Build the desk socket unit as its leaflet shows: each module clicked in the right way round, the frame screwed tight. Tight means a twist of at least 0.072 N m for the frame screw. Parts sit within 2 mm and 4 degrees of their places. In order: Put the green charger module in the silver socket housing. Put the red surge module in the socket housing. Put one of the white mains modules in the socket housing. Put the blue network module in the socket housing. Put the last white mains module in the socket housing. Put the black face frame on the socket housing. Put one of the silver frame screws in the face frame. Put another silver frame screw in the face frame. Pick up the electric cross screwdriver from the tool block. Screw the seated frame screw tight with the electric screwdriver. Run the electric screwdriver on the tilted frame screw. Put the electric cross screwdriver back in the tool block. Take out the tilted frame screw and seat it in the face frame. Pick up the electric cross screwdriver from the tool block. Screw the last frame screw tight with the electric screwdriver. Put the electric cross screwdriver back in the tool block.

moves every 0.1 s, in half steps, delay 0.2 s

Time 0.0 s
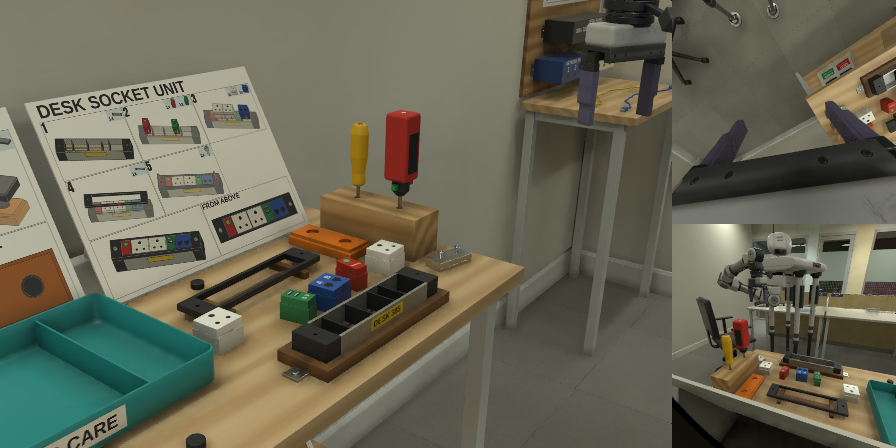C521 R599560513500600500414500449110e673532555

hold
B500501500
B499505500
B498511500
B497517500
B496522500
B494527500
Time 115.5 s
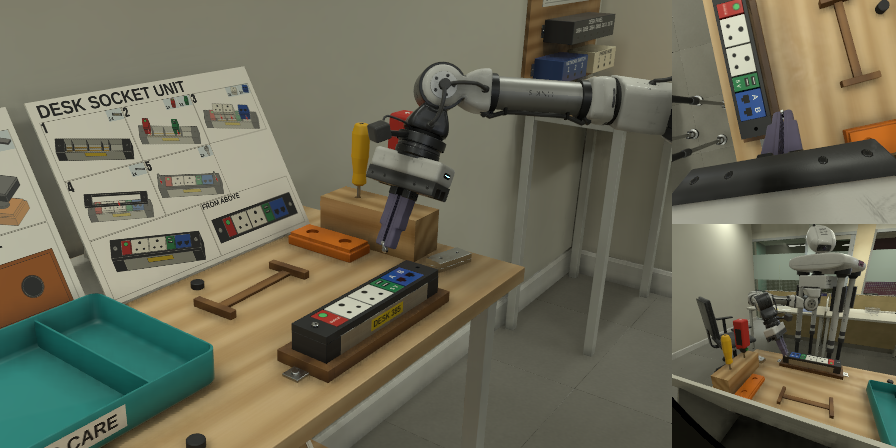C521 R516603498474593475422495562003e618550510

R445520472541498470500
R446520470541498470500
R448518470541496470500
R450518470539496469500
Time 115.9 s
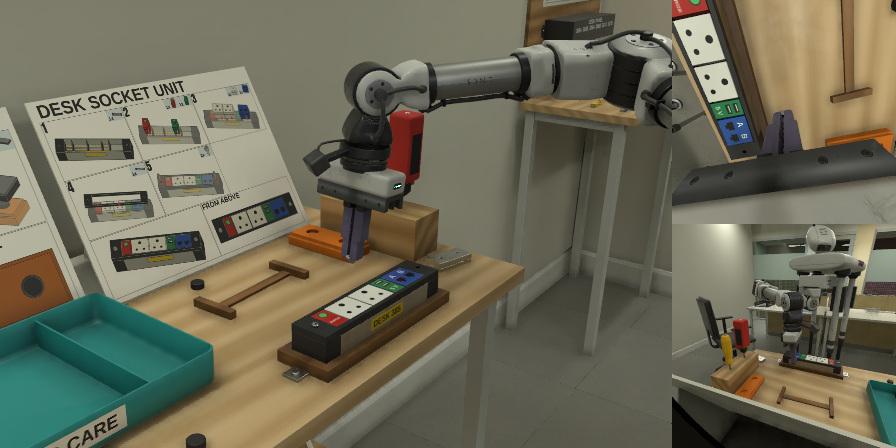C521 R505607493496600502419495559003e592539504

R456520471534496473500
R464520471530498476500
R472522472525498479500
R477520474523498483500
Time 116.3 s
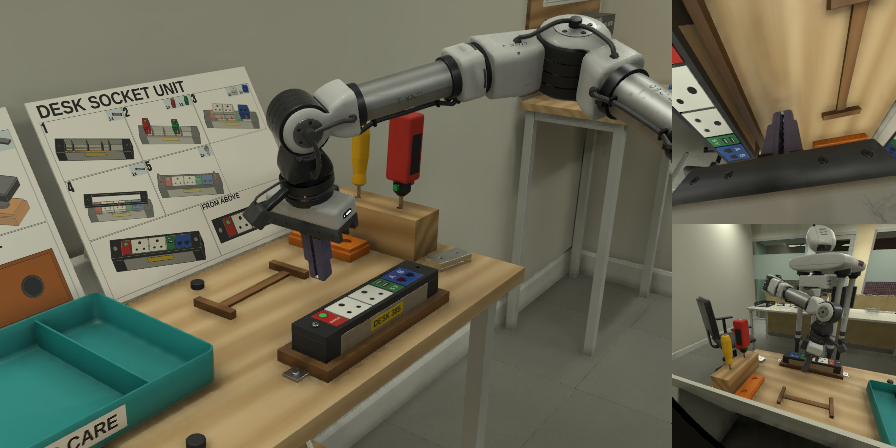C521 R495611487516595528417498556003e568536493

R483516481516498486500
R490510488511498492500
R495506495
hold
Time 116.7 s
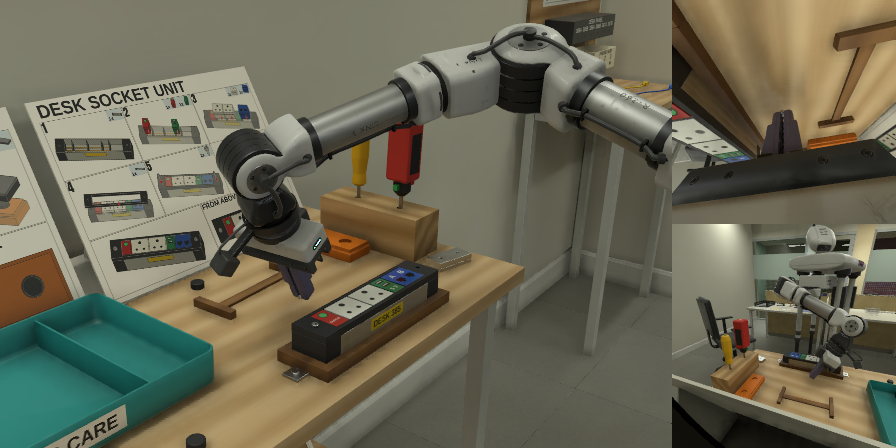C521 R490615483526587541416500554003e557539485

hold
hold
hold
R500506500
R500514500
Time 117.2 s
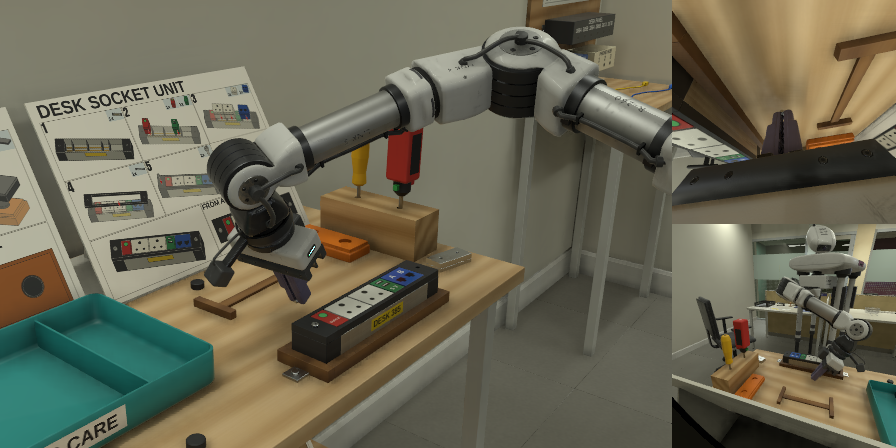C521 R490615483527586542416500554003e556539485

R500520500
R500520500
R500514500
R500508500
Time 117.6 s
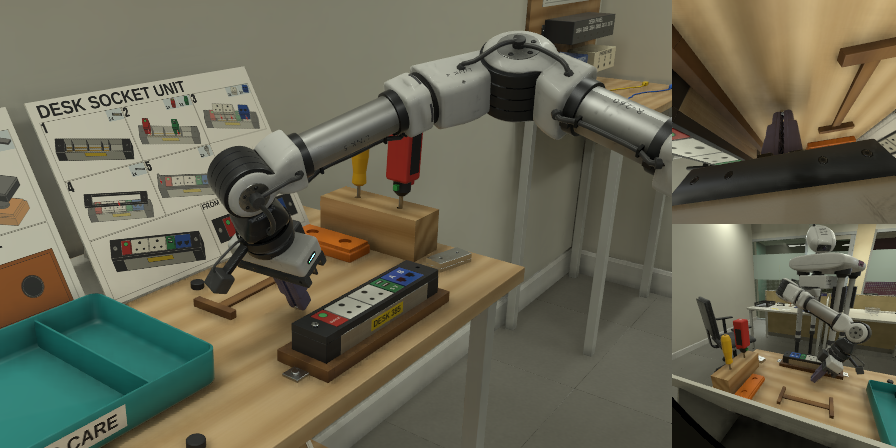C521 R490619483527587542416500554003e556541485

hold
R500502500
hold
hold
R500502500500500500519
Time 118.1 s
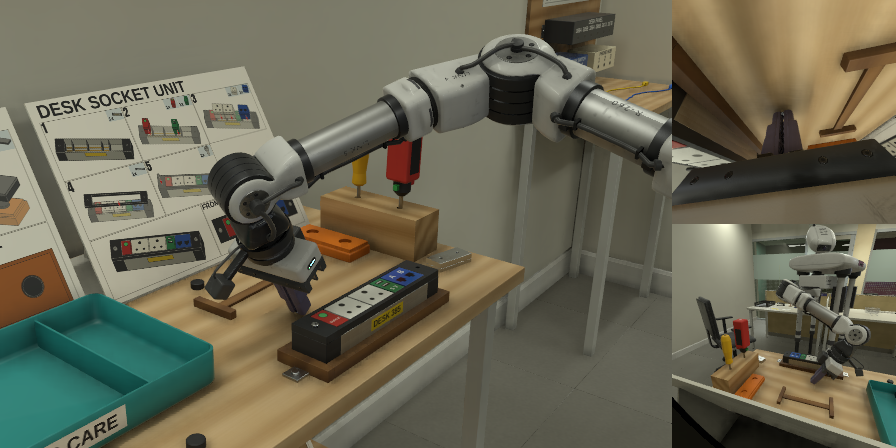C521 R490620483527586543416499554003e556541485

hold
hold
hold
hold
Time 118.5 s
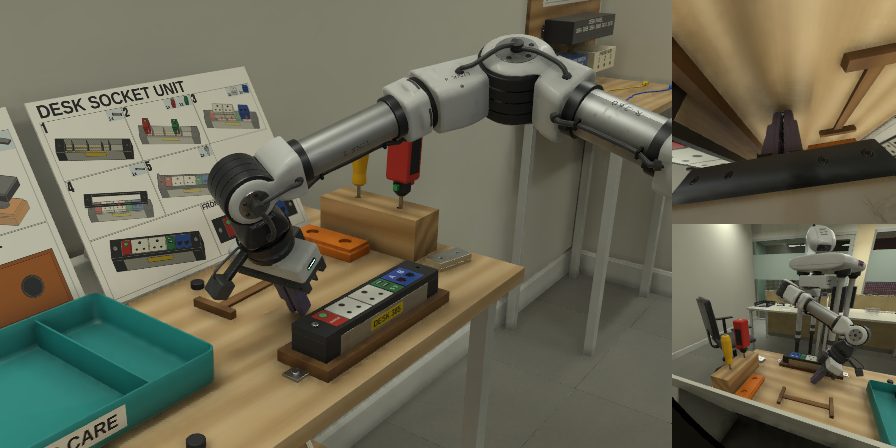C521 R490620483527586543416499554003e556541485

hold
R500496500
R500490500
R500484500493500503500
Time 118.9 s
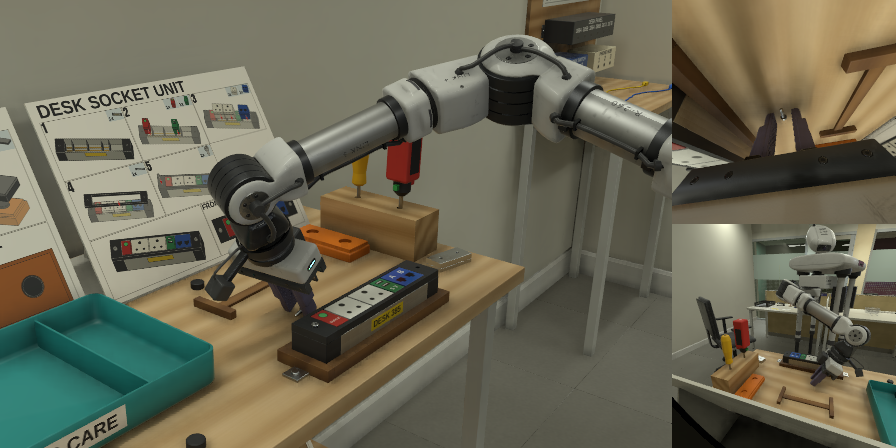C521 R490620483527586543416499554022e556541485

R500478502482500510500
R501480504469500520500
R504486503451500529500
R504494503440500538500
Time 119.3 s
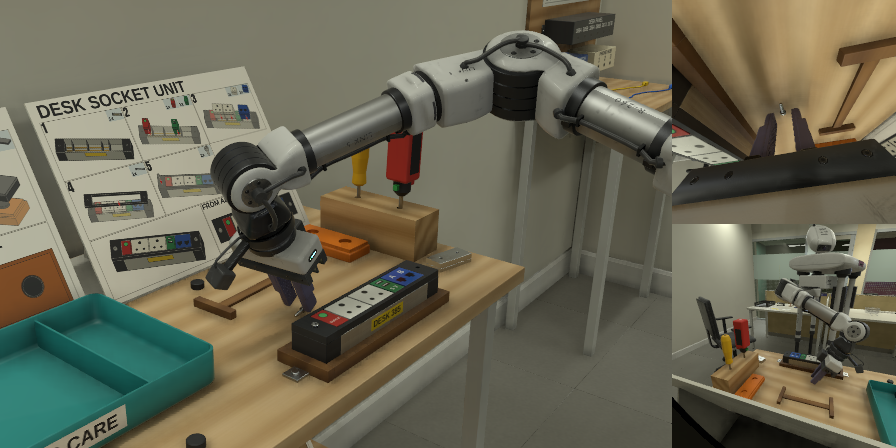C521 R490616483523591536416500554022e562540489

R502496502433500541500
R500496502431500545500
R499498504429500544500
R501500504431500545500
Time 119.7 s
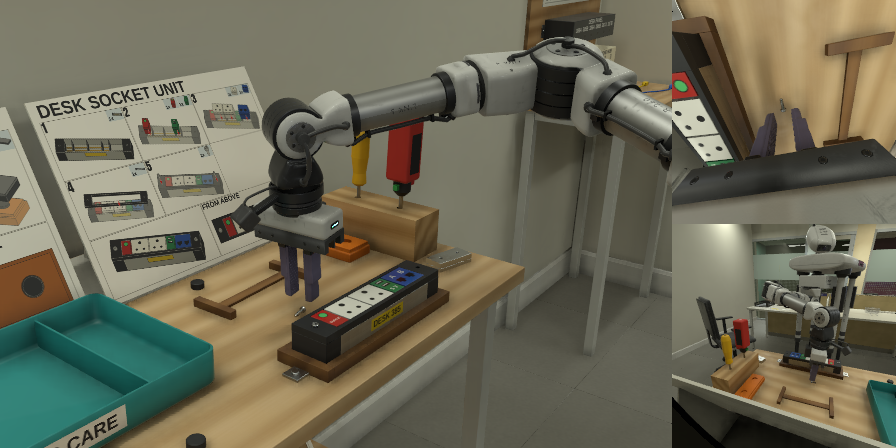C521 R490615483497600495416500554022e583549504

R501502504433500541500
R501500504444500534500
R501500504460500525500
R502500502478500515500
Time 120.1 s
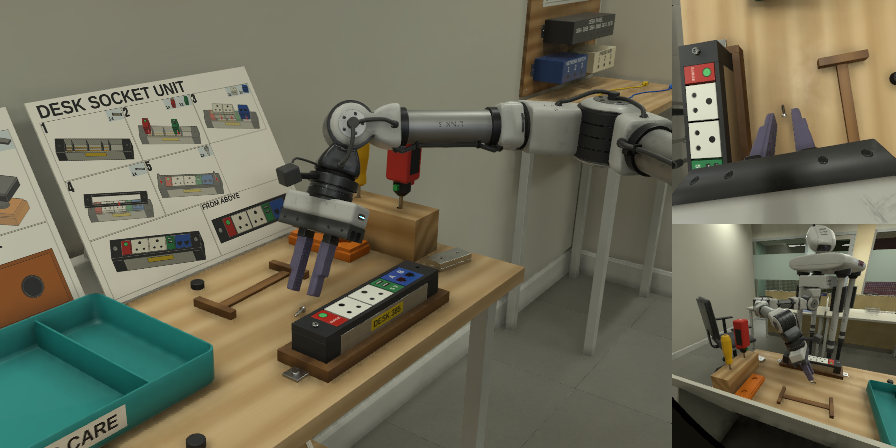C521 R491614484469582451416500554022e600572510

hold
hold
hold
hold
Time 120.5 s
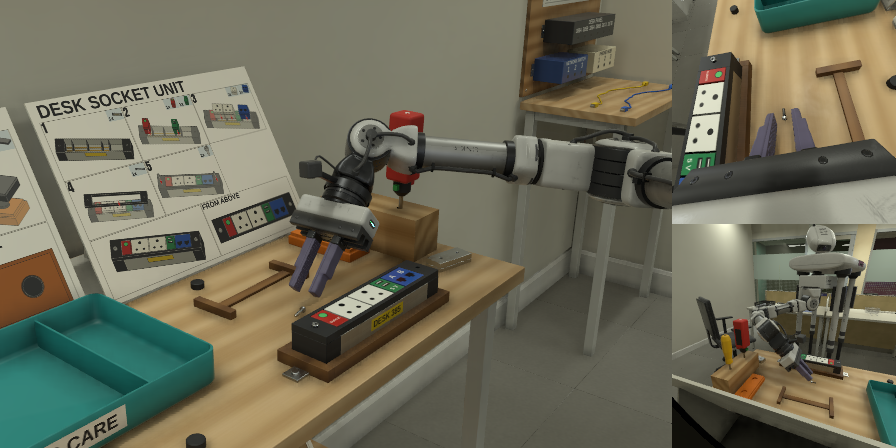C521 R491614484462571441416500554022e603578509

hold
R499506496
R497514492500502500500
R496522487
R495524489500504500500
R497520493
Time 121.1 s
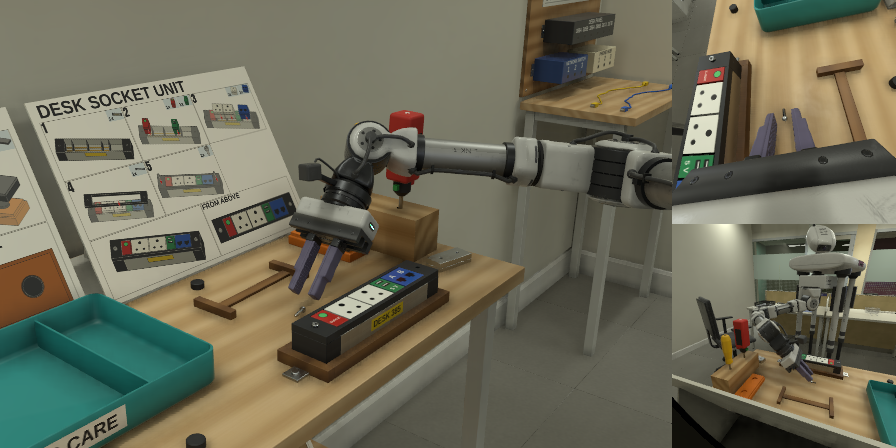C521 R490616483461571441416500555022e603579509

R498514500
hold
hold
R500502500500500500497
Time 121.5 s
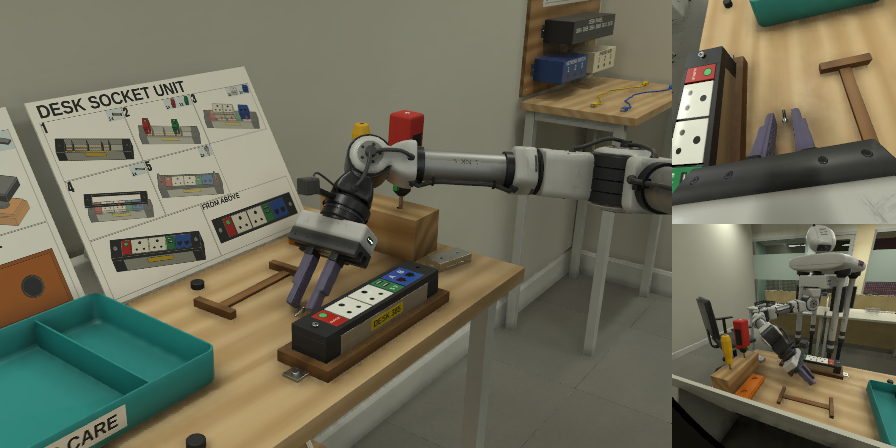C521 R490619482461571442417500556022e603580509

hold
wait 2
R500504502500500500497
R500504502500500500497
R500504502500500500497
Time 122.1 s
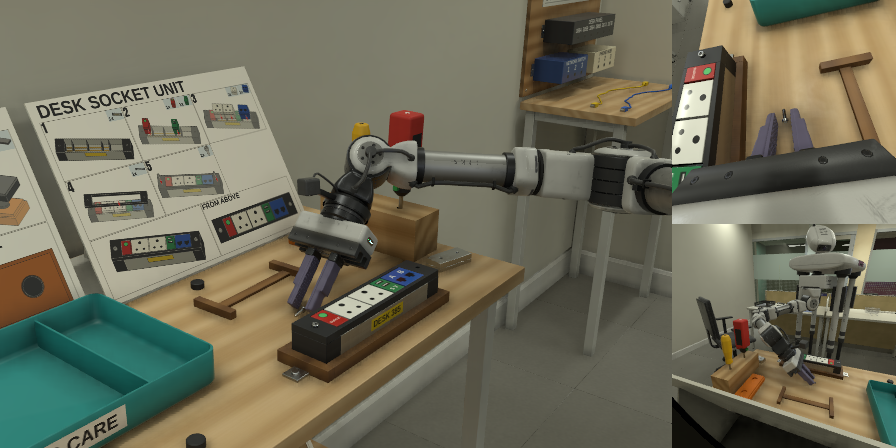C521 R490619482461571441417500556017e603581509

R498504502502500500497
R498504502502500500497
R498504502502500500497
R498504502500500500497
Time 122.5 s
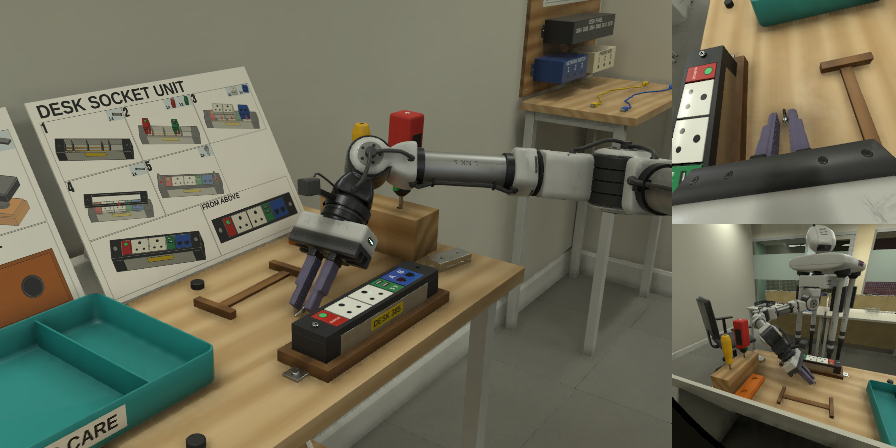C521 R490619482461571441417500556012e603581509

hold
R498504500500502500497
hold
R500504500502500500500
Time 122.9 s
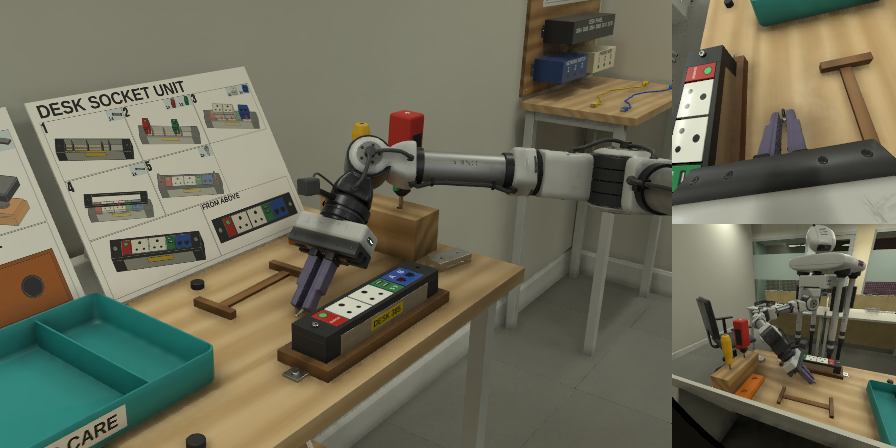C521 R490619482461571441417501556008e602581509

hold
hold
R500504500500500500500
hold
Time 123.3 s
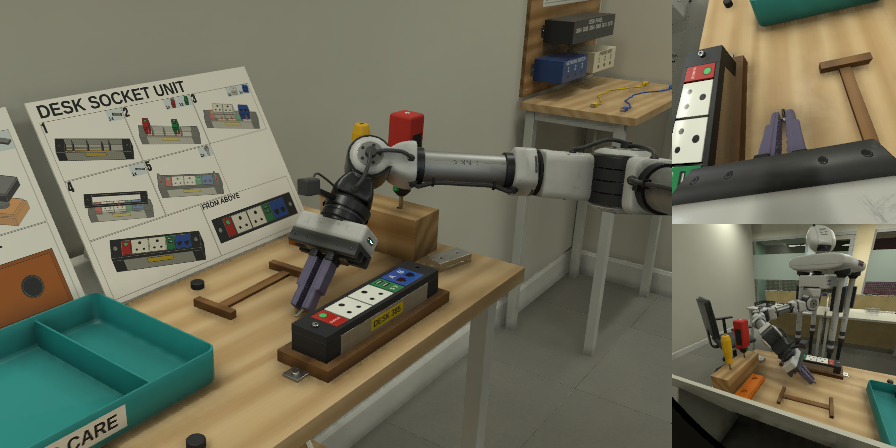C521 R490619482460571441417500556008e603581509

hold
R500492502502500498500
R502478502503502494500
R507456505506504487500
R517442509514506476500
R528440514522510461500
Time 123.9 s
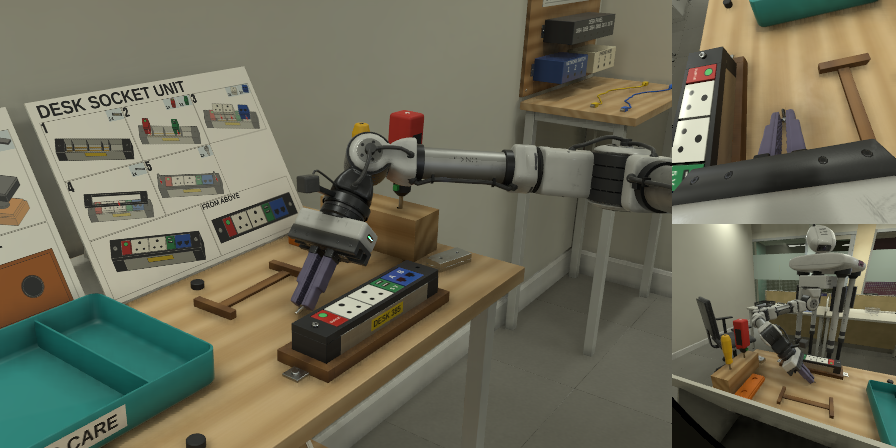C521 R490617482462572442418502557008e602576509

R538446516530514450500
R546452517535518442500
R552456518537522441500
R560464519541522441500
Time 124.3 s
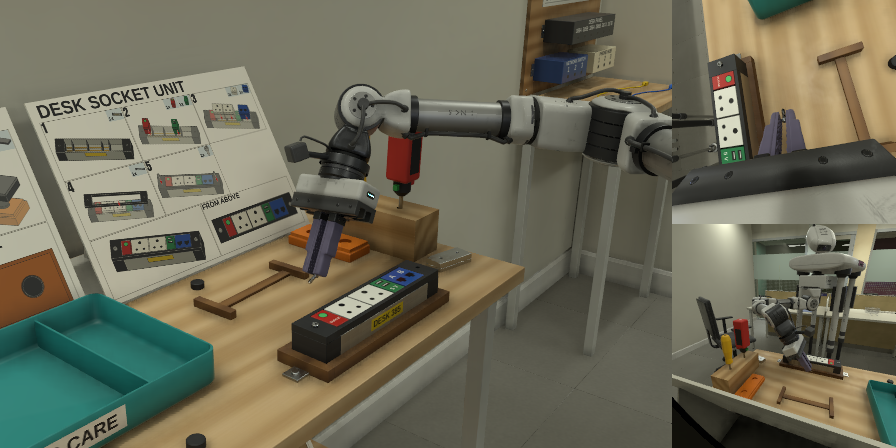C521 R497605485482589458425515564008e596554509

R570476518545522444500
R578486517546522446500
R580492518548522448500e473428464
R577498515547520452500
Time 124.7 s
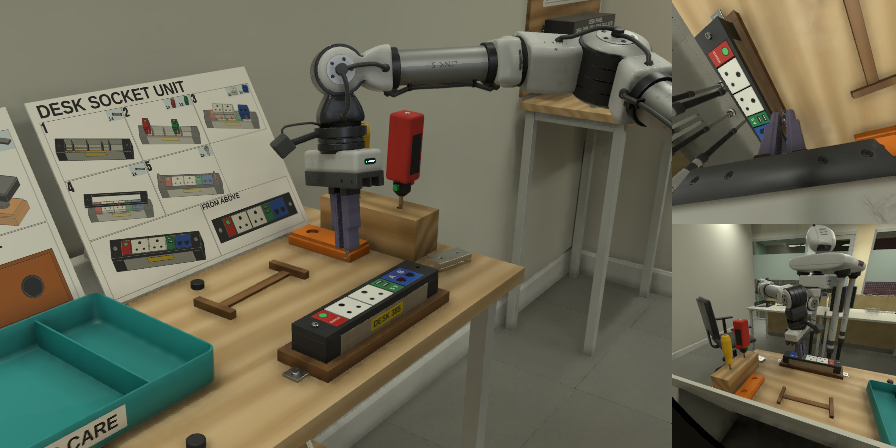C521 R510599489516598486444520580008e590535502

R569504512544518458500
R553514510537514467500
R536524505528510476500
R520524501518506484500
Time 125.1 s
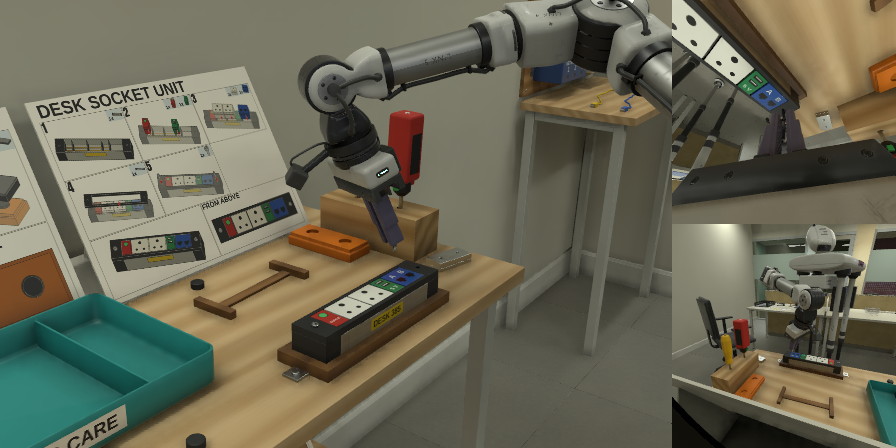C521 R524598492545588512461507592008e584526496

R512518500511504492500
hold
R502504500500500498500
hold
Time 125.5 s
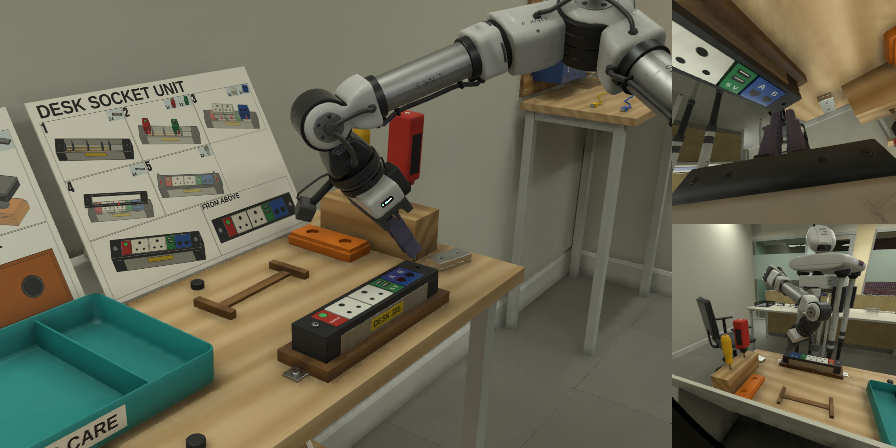C521 R529602492555581520465500594008e581526495

hold
hold
R502504502
R505510505
R505512505
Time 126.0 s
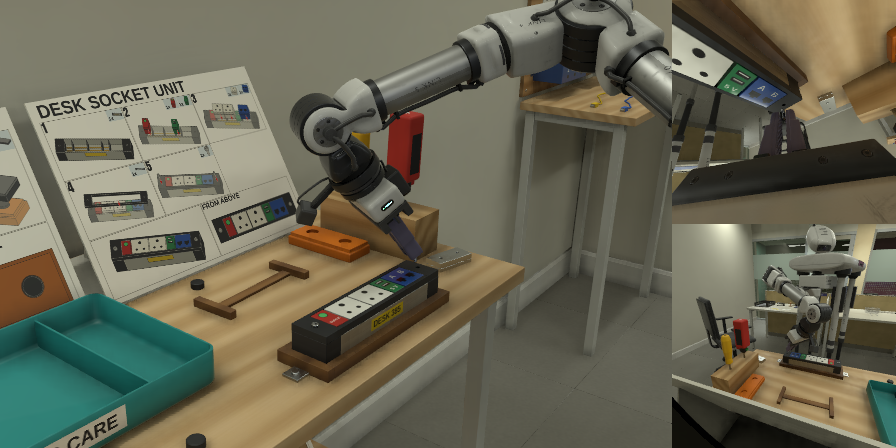C521 R529603492555581520465500594008e581527495

R504512503
hold
hold
hold
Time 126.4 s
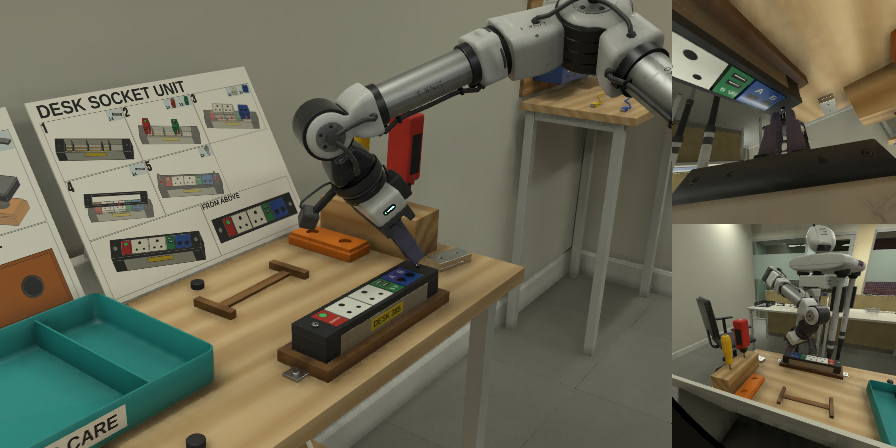C521 R529605493555581520465500594008e581528496

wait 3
R500500502
R500502502
R500504502
R500506500
R500508500
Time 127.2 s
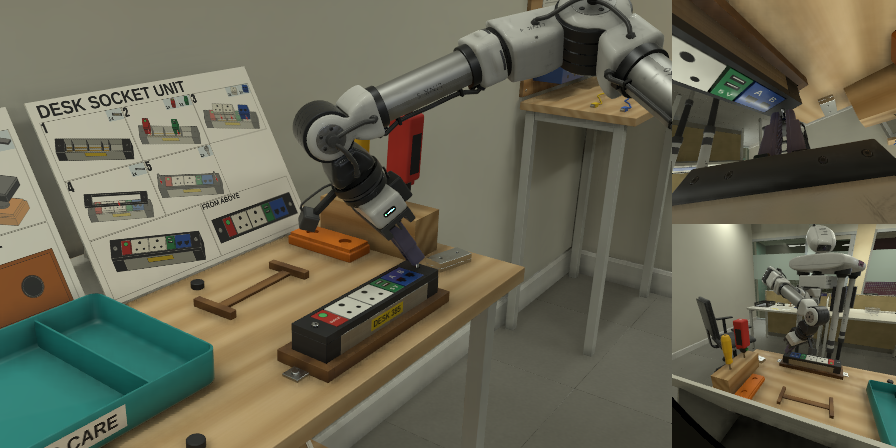C521 R529605493555581520465500594008e581528496

R500508500
R500506500
hold
hold
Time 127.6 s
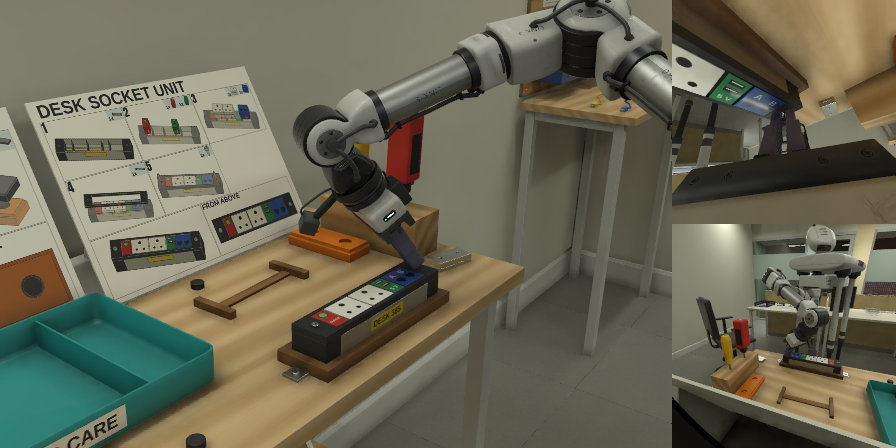C521 R529607493555581520465500594008e581528496

hold
R500500500500500500512
hold
hold
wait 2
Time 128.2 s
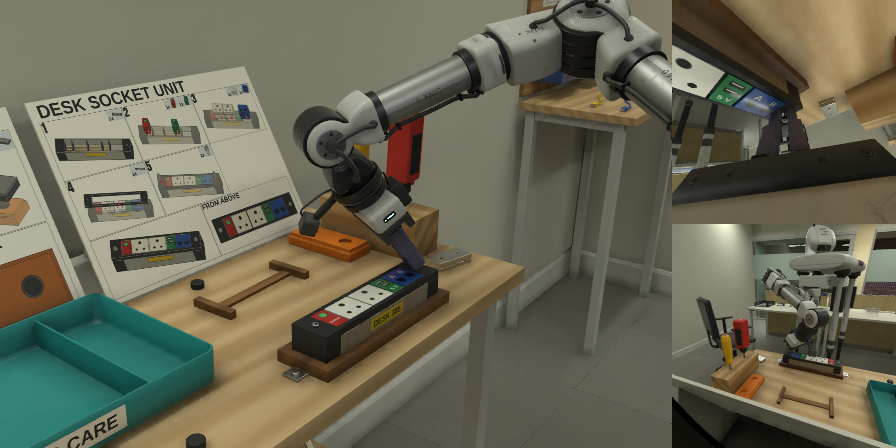C521 R529607493555581520465500594020e581529496

hold
R500492502
R501476504500500502500
R500448514497496506500
R500416528493492509500
R498396542486488512500e552472504
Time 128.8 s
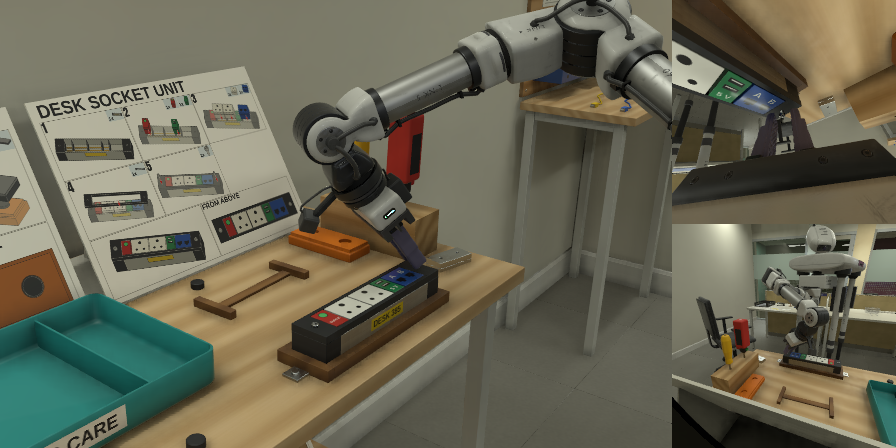C521 R530604494554582520465500594020e583526496

R498388554484484514500e557484510
R499388561484482516500
R501384563483482518500
R500390567483480520540
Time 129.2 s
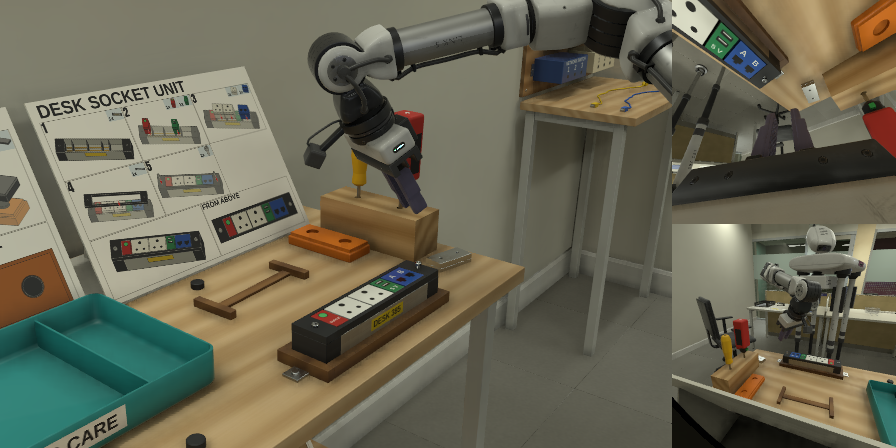C521 R529583503545588517456505590020e594521497

R499404575483478522540
R495428588482474528540
R495456604479468533540
R496484609481466536527
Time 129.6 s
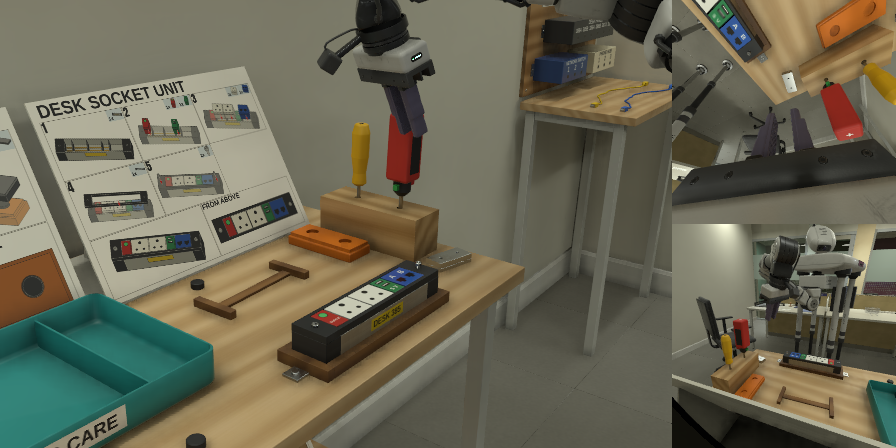C521 R529562517528595511443508581030e601518497

R498506599483468532500
R496516570491476523500
R496518540496486514500
R498512516
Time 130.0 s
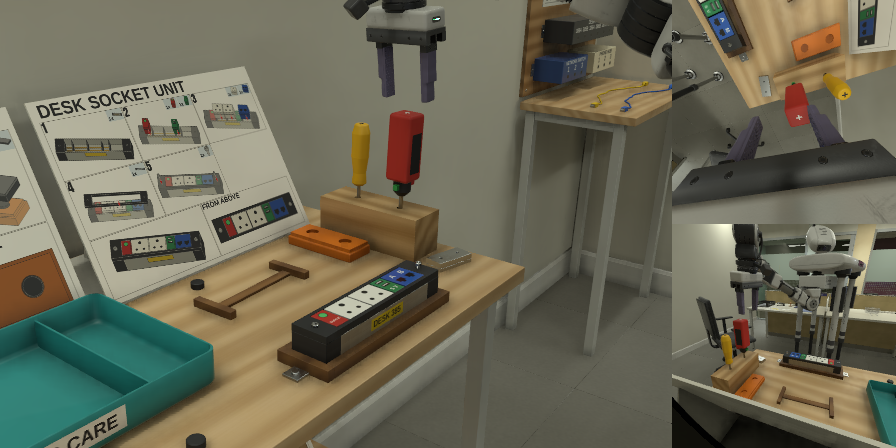C521 R528559538504600501425502566064e605526502

R499506504
R500502500500500500500
hold
hold
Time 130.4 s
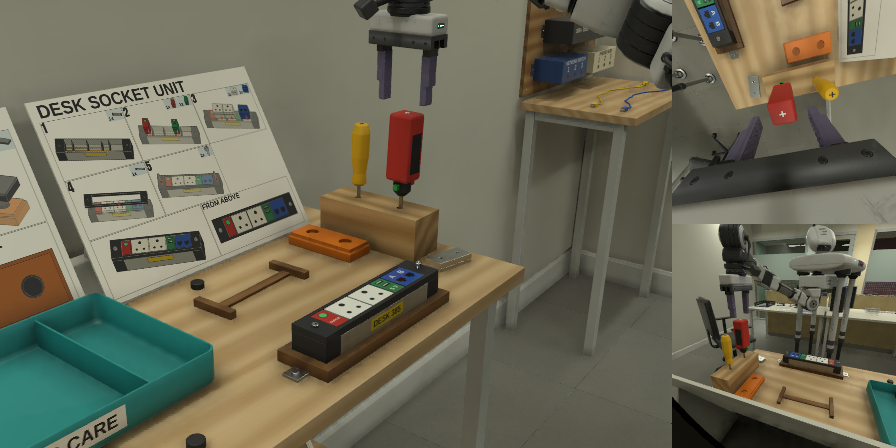C521 R528561541500600500422500563064e606527502

hold
R502514500
R504532501500502500500
R506554503
R502570502
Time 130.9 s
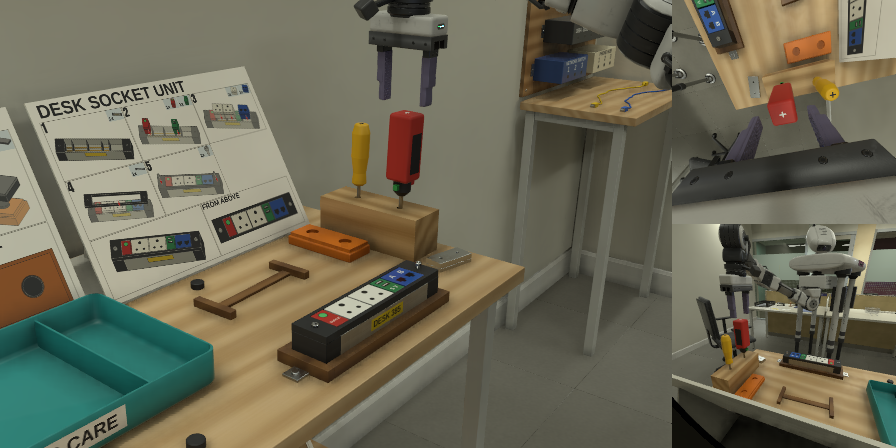C521 R528562541500600500422500563064e607528503

R502578502
R500578500
R500562500
R500544500
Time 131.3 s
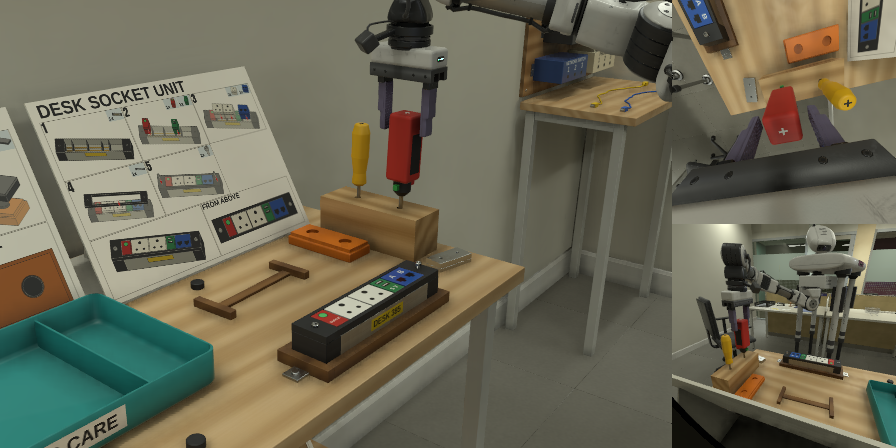C521 R529577541500600500423500563064e610535506

R500522500
R500508500
hold
R500500500500500500469
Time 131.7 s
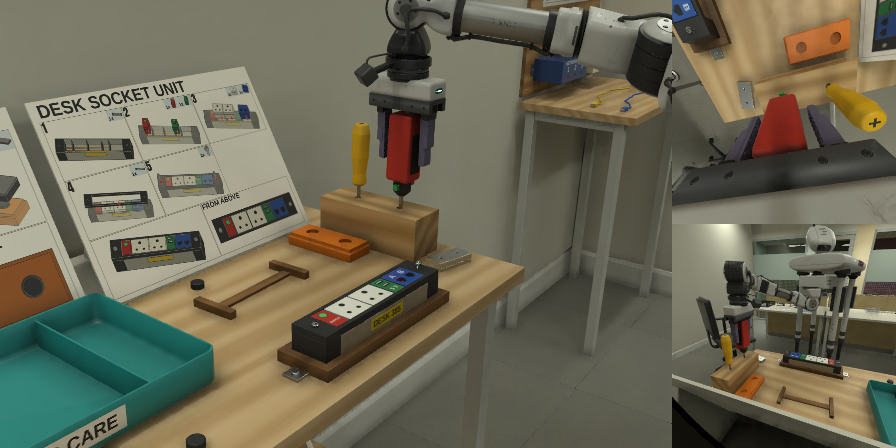C521 R529584541500600500423500563064e611538507

hold
hold
hold
hold
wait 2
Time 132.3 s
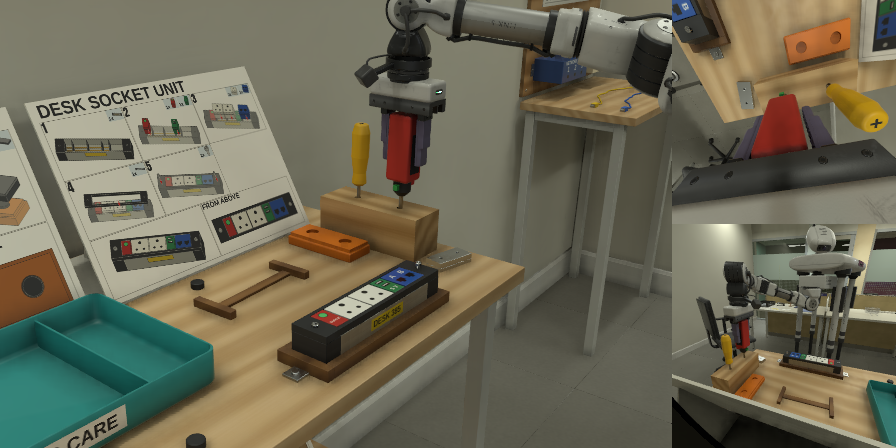C521 R529585541500600500423500563042e611538507

hold
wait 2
R500480500
R500456500
R500418498
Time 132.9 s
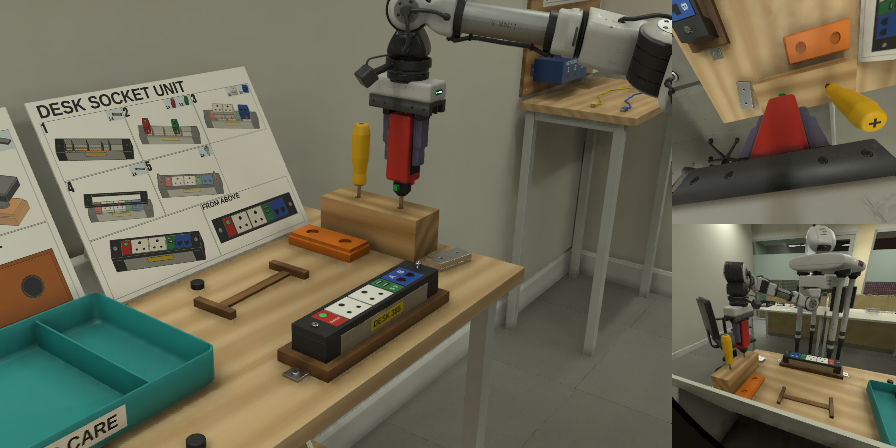C521 R529584541500600500423500563042e611537507

R501390496500498500500
R502384484500486500500
R501400464500468500500
R501436436500440500500
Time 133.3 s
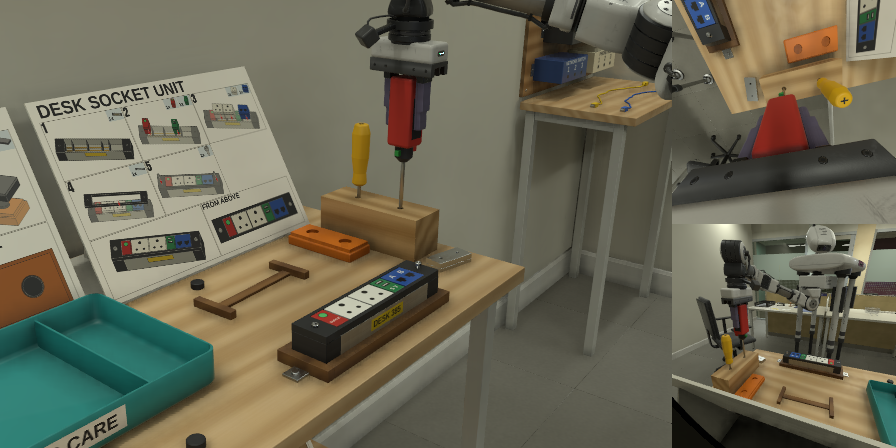C521 R529564540500600500421500561042e608529503

R501468409500416498500
R504496391500398498500
R503512383500390498500
R503528381498386500500
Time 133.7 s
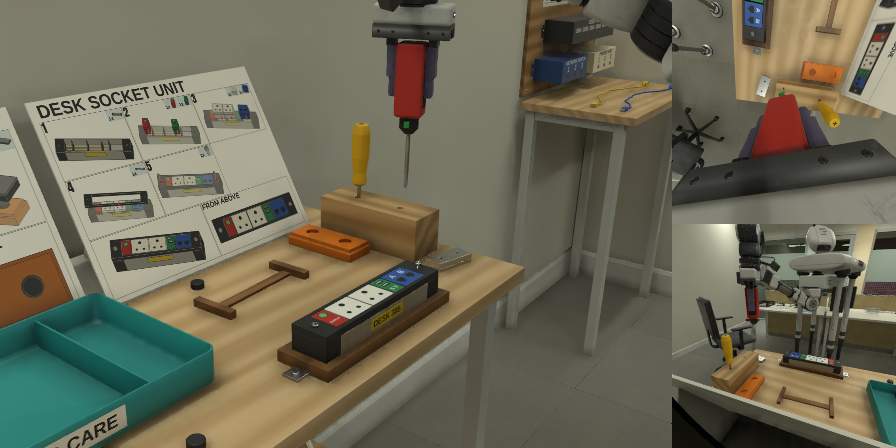C521 R529556524500600501401500511042e612526502

R501538385498390500500
R500544399498404500500
R500542417498422498500e498532512
R502534448498450498500e499522508
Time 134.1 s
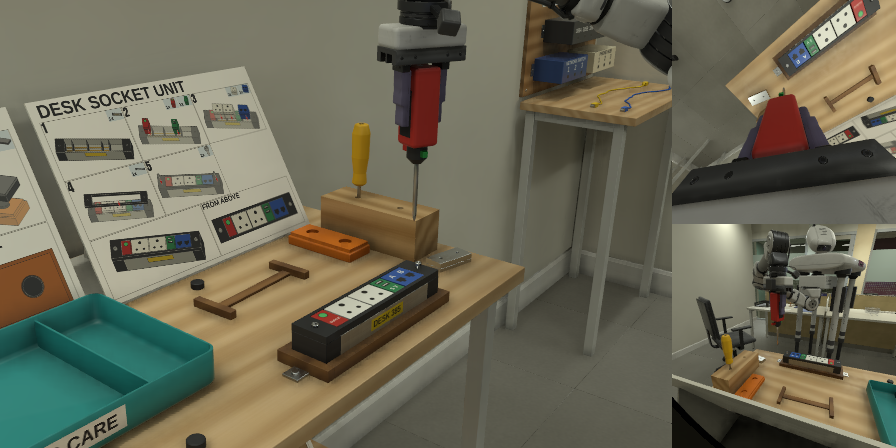C521 R529563501500600501420500440042e615532505

R502522474500476500500e499512504
R501510492
hold
R498500500498500500500
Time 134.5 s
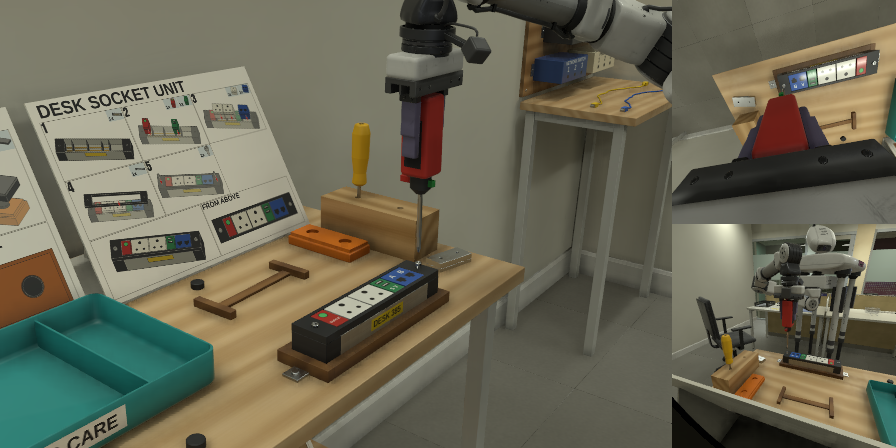C521 R530568494500600501436500423042e615536506

hold
R500498500500500500500
hold
hold
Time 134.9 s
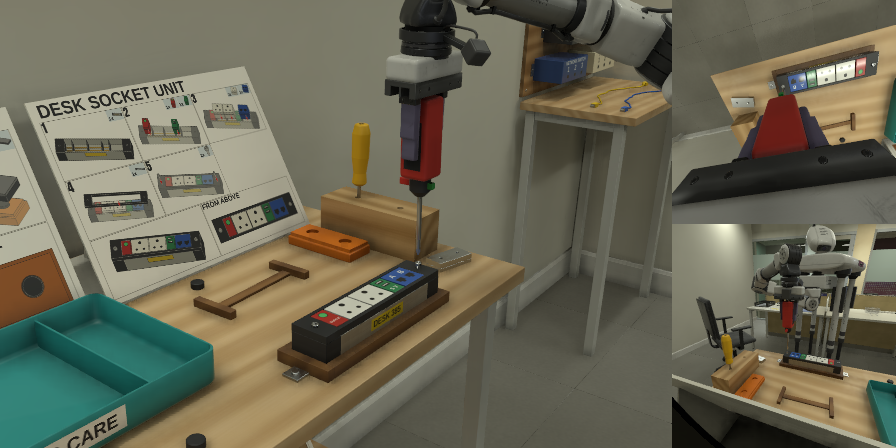C521 R529568494500600500436500423042e614536506

hold
R500504502
R502512502
R502518502
R502520500
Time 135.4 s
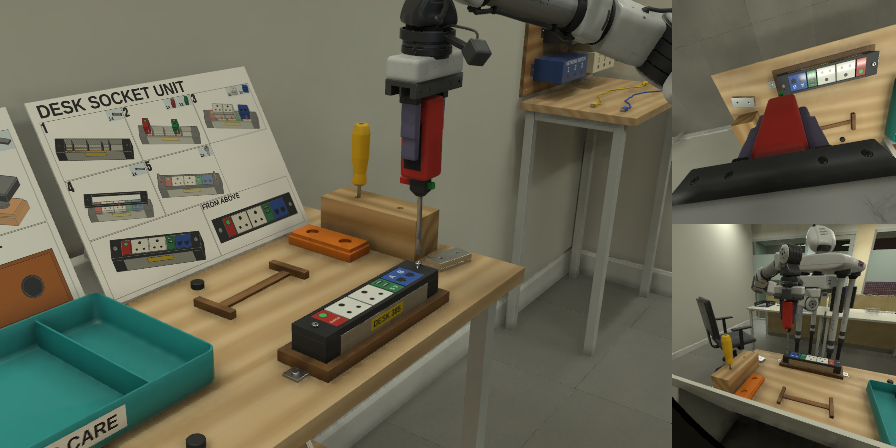C521 R529569494500600500436500423042e615536507

R500518500
R500516500
R500518502
hold
